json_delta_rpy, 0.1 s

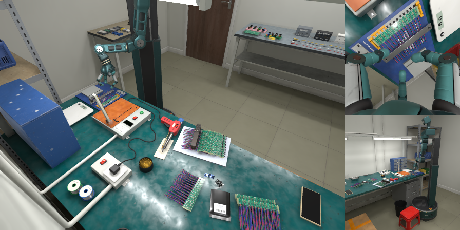R 204 -317 852, 12 -31 -94, -34 -91 25, 52, tips 0 -42 149, 26 15 138, -26 15 137. Base. Camera 1396 -67 1560, -74 14 -66, 19 98 0

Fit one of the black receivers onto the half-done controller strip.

{"arm": {"position": {"x": -1.1, "y": 2.7, "z": -0.6}, "rotation": {"roll": -1.3, "pitch": 0.6, "yaw": 2.6}, "grip": 0.22, "thumb": {"thumb_x": 0.0, "thumb_y": 4.7, "thumb_z": -4.8}, "index": {"index_x": -2.8, "index_y": -1.6, "index_z": -0.1}, "middle": {"middle_x": 2.6, "middle_y": -1.5, "middle_z": -0.1}}}
